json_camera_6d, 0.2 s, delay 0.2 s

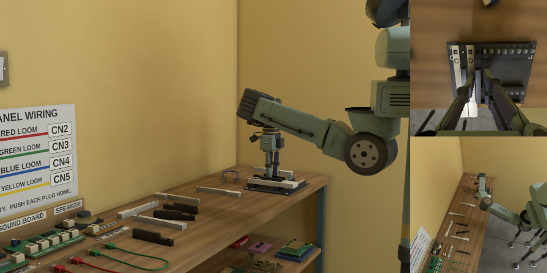R 243 137 1821, 1 99 14, 54 -12 83, 18. Base. Camera 440, 0 -99 -14
{"arm": {"position": [0.243, 0.137, 1.821], "rotation": [-0.842, -0.068, 0.534, 0.539, -0.121, 0.834], "gripper": 0.018}, "base": [0.000, 0.000, 0.000]}

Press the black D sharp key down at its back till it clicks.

{"arm": {"position": [0.242, 0.122, 1.821], "rotation": [-0.842, -0.076, 0.534, 0.540, -0.120, 0.833], "gripper": 0.018}, "base": [0.000, 0.000, 0.000]}
